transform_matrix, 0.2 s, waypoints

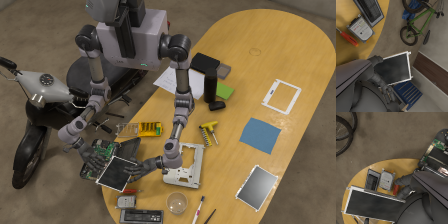R 482 -99 267, 21 97 -16, 13 -18 -97, 96, tips 15 -12 123, 28 125 114, 5 104 128, -16 107 121, -40 102 103. L 484 57 300, 17 -89 42, -28 36 89, 96, tips 15 12 123, 31 -146 92, 5 -99 125, -15 -98 122, -44 -122 86. Base. Camera 1115 486 1695, -57 -18 -80, -23 97 -6
right matrix: 0.969 0.128 0.210 0.482 -0.184 -0.185 0.965 -0.099 0.162 -0.974 -0.155 0.267; gripper: 0.096; thumb: 0.015 -0.012 0.123; index: 0.028 0.125 0.114; middle: 0.005 0.104 0.128; ring: -0.016 0.107 0.121; little: -0.040 0.102 0.103
left matrix: 0.943 -0.283 0.174 0.484 0.274 0.364 -0.890 0.057 0.189 0.887 0.420 0.300; gripper: 0.096; thumb: 0.015 0.012 0.123; index: 0.031 -0.146 0.092; middle: 0.005 -0.099 0.125; ring: -0.015 -0.098 0.122; little: -0.044 -0.122 0.086
base: 0.000 0.000 0.000

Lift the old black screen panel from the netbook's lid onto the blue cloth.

right matrix: 0.969 0.135 0.209 0.483 -0.187 -0.158 0.970 -0.093 0.164 -0.978 -0.128 0.269; middle: 0.005 0.098 0.130; ring: -0.017 0.108 0.122
left matrix: 0.949 -0.268 0.164 0.483 0.265 0.406 -0.874 0.052 0.167 0.874 0.457 0.303; index: 0.029 -0.134 0.105; middle: 0.005 -0.098 0.125; little: -0.045 -0.121 0.086
